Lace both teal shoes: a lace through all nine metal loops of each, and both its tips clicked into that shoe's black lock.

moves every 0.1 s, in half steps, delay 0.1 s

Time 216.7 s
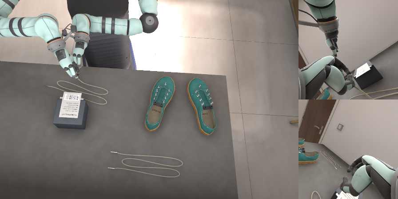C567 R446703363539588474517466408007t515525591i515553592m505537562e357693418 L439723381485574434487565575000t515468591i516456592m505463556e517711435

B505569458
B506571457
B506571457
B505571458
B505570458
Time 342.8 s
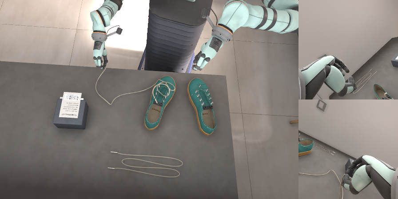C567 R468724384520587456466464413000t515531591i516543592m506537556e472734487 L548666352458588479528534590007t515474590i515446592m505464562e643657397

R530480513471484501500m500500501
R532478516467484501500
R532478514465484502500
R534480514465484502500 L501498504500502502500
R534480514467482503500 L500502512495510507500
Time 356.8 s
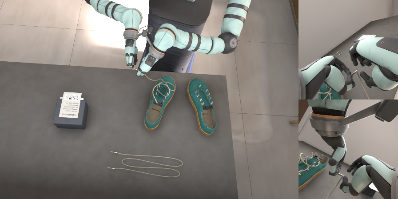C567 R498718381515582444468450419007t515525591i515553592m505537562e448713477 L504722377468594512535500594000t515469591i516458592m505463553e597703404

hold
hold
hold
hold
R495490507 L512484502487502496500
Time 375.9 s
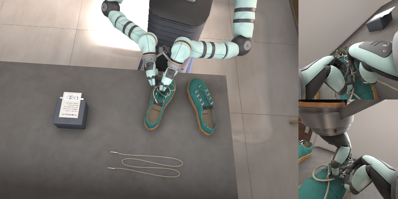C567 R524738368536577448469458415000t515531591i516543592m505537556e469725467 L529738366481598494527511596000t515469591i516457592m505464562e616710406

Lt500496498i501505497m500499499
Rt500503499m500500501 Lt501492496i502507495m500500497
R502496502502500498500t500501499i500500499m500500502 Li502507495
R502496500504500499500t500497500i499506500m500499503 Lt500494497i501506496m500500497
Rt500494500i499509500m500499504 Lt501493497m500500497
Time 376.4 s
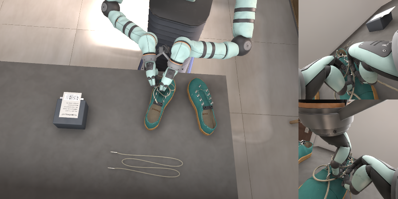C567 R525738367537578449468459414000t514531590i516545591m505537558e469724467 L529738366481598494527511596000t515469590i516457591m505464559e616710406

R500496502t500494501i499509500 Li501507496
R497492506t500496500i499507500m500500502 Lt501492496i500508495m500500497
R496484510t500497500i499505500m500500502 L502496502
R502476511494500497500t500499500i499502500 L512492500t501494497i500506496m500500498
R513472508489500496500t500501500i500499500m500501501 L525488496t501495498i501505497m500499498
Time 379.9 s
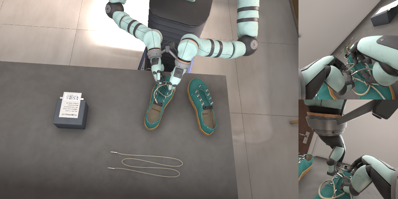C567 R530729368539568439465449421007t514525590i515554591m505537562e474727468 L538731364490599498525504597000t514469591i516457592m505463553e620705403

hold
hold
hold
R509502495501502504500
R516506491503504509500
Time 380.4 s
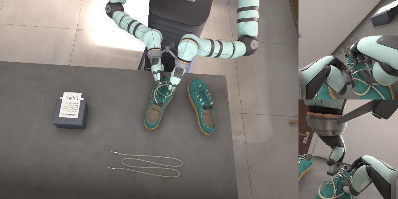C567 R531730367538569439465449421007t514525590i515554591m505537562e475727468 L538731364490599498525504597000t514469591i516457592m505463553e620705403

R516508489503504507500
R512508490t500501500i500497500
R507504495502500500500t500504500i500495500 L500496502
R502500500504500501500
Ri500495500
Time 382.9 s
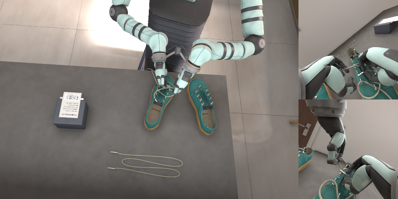C567 R532731363524577441470448420000t514532590i516542592m505537554e479725461 L542727360469595507529502596007t515475590i515447591m505464562e630706405

R490498486503506529500e508484475 L502512486507506528500
R492504488503506529500 L500514486505506527500
R493508491504504527500 L500514488506504525500
R495508493502504523500 L500514490506504523500
R498504498 L499508494504502515500
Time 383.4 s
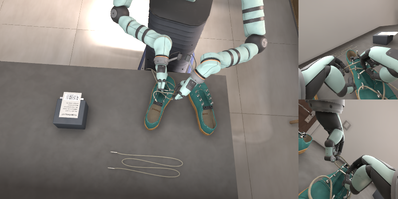C567 R529733359501582443480444419000t514532590i516542592m505538553e481722456 L541732356448584515533503594007t515475590i515447591m505464562e634710410

R498500502499502504500
hold
hold
R500496502
hold
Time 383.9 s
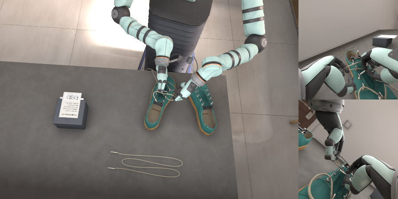C567 R529733359499582443481444420000t514532590i516542592m505538553e482722456 L541732355446583515533504594007t515475590i515447591m505464562e634711410

L499498504
hold
hold
hold
hold
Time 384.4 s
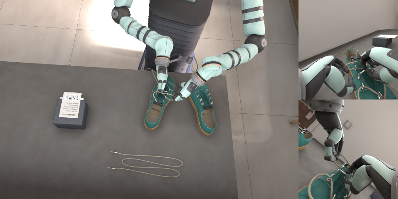C567 R529733359499582443481444420000t514532590i516542592m505538553e482722456 L541732355446583515533504594007t515475590i515447591m505464562e634711411

hold
hold
hold
hold
L498494502t499506501i499494500
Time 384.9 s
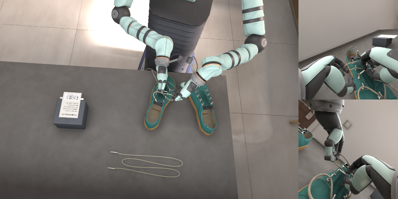C567 R529733359499582443481444420000t514532590i516542592m505538553e482722456 L541732355446583515533504594007t515475590i515447591m505464562e634711411

L498492500t499511500i499488500
L498494498t497513501i498485500
L498494498t499509500
L498492500t499507500
L498492500
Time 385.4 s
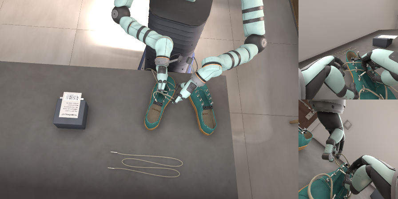C567 R529733359499582443481444420000t514532590i516542592m505538553e482722456 L541731355446583515533504594029t513489591i513431591m505464562e634710410

L498492500t500502500
L498492500
L498492498
L498492498
L500484500
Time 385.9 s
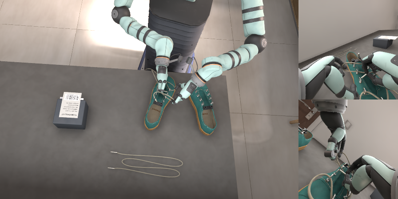C567 R529733359499582443481444420000t514532590i516542592m505538553e482722456 L540730354446583515533504594031t513491591i513431591m505464562e633710409

L502476500
L502474500
L500474500
hold
L500492502
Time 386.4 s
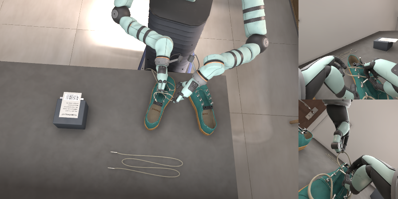C567 R529733359499582443481444420000t514532590i516542592m505538553e482722456 L541724353446583515533504594031t513491591i513431591m505464562e633707407

hold
hold
hold
hold
hold
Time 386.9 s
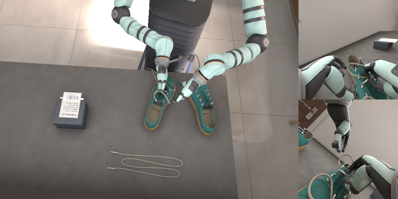C567 R529733359499582443481444420000t514532590i516542592m505538553e482722456 L541724353446583515533504594031t513491591i513431591m505464562e633707407

hold
hold
hold
R500502502501506506500 L499498506t501497499i501504500
R500506502502512511500 L501498508t501491499i501510500
R502502502501508508500 L503498509t501489499i501512500
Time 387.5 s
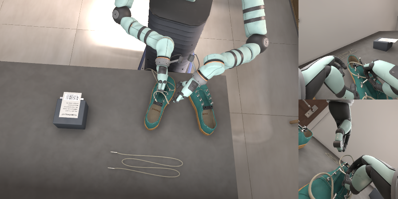C567 R529734359494582443479444420000t514532590i516542592m505538553e485723456 L541725354446583515533504594026t513488591i513435591m505464562e634707408

R502498502 L503498507t501489500i501512500
R508498499 L503498509i501505500
R514500498 L501496508t501495500i501504500
R517500497 L501496508t500496500i500502500
R517498497 L503498509t499505499i500504499
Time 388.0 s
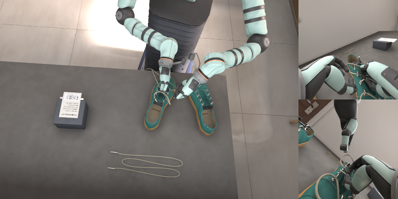C567 R532735358492582444480443420000t514532590i516542592m505538553e488723455 L542725355446583515533504594008t514475591i515446592m505464562e635708408

R512496500 L503504507t500503500i500501500
L501510506t500501500
L497516504t500497499i500502499m500500499
Rt501507497i501493496 L494520501t500499500i500499500m499500500
Rt501504498i501495497 L494522501t500499500i500501500m500500501
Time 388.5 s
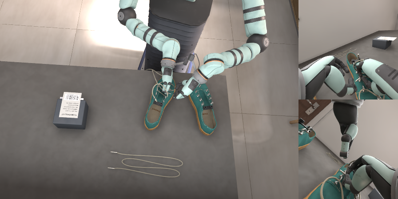C567 R533735358492582444480443420000t514532590i516543592m505538553e489722454 L542728356446583515533504594008t514476590i515448591m505464562e635709409

Ri500496497 L496520501t500497499i500503499m500500499
Ri499495497 L500510502t500499500i500500501m501500500
Ri500496498 Lt501499501i500498501
Rm500500501 L500496502m500500501
hold
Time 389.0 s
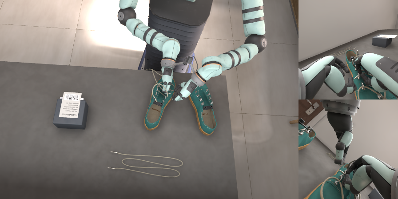C567 R533735358492582443480443420000t514532591i516543592m505538553e489722454 L541732356446583515533504594007t515475591i515447592m506464562e634711410

hold
hold
L491506507490492496500
L484512511483484493500
L482514511485486493500
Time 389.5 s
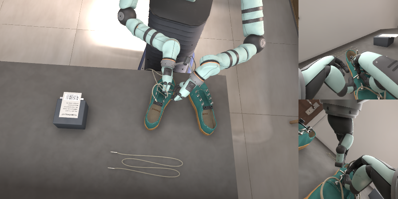C567 R533735358492582444480443420000t514532591i516543592m505538554e489722454 L540734356447585507527509596007t515475591i515446592m505464562e632714412

L485516508490490496500t500497500i500503500
L491510505498496498500t499494500i500505500
L495502503502500498500i500505500
Li501506500
Li501506500
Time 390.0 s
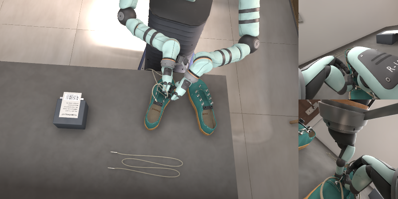C567 R533735358492582444480443420000t514532591i516543592m505538554e489722454 L537737357449586503524511596000t514470591i515452592m505464562e629716414

Lt501497499i501506499
Lt501501499i500501499
L500496502t501498497i501502497m500500498
Lt501495496i501505496m500500497
hold
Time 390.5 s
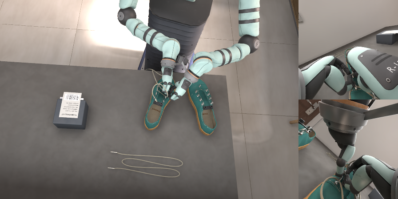C567 R533735358492582443480443420000t514532591i516543592m505538554e489722454 L537736357449586503524511596000t515468589i516456590m505464561e629716414

Lt500495498m500500497
Lt500496499i500504499m500500497
Lt500498500i500502500
Lm500500497
Lt500497499i500503499
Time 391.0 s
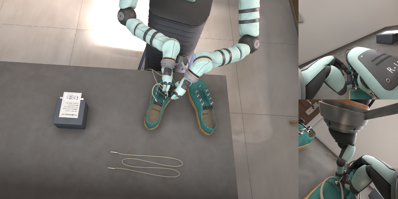C567 R533735358492582443480443420000t514532591i516543592m505538554e489722454 L537736357449586503524511596000t515468590i516456591m506464557e629716414

hold
Lm500499499
Li501503498
hold
hold
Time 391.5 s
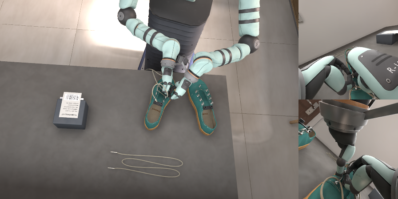C567 R533735358492582443480443420000t514532591i516543592m505538554e489722454 L537736357449586503524511596000t515468590i516457592m506463555e629716414

Li500502499m500500501
Lt500498499
Lm500500502
hold
hold
R500498502502500498500t501503498i501497497m500500501
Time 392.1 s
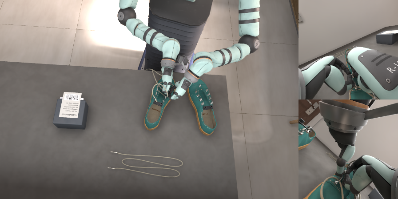C567 R533735358492582443480443420000t514532591i516543592m505538554e489722454 L537736357449586503524511596000t515468590i516457592m506463556e629716414

R500498502504500499500t501500499i500502499m500500503
R500496502t500495500i499508499m500500504
Rt500494501i498510500m500499506
R501490506t500494500i499509500m500499505e497496495
R500484510t500497500i499504501e496498497
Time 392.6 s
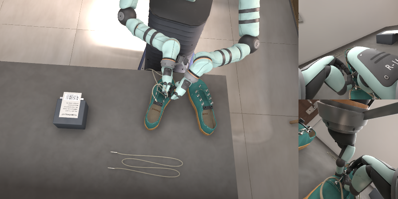C567 R533735358492583445479445419004t514527591i515551591m505537559e489722454 L537736357449586503524511596000t515468590i516456592m506463557e629716414

R502480511497500493500m500500502e498500502
R507480509494500487500 L502496502
R509486506493498483500 L514498500
R512492500493496481500 L525498496500500498500
R511496498491496480500 L526494492497502491500
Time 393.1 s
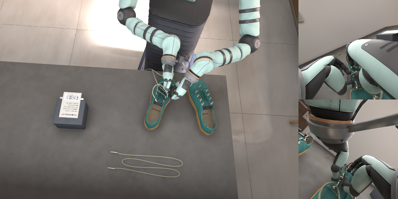C567 R535731359502581442474444421007t514526590i515554592m506537562e489723455 L540736356449586503524511596000t515468590i516456592m506463557e632716414

R511496498491498482500 L524490492494504485500
R511494498491498480500 L517486495492506476500
R511492498491496480500 L515484494491508472500
R508494499491496482500 L513482494491508470500
R508496499492498485500e494500501 L511484496493506472500
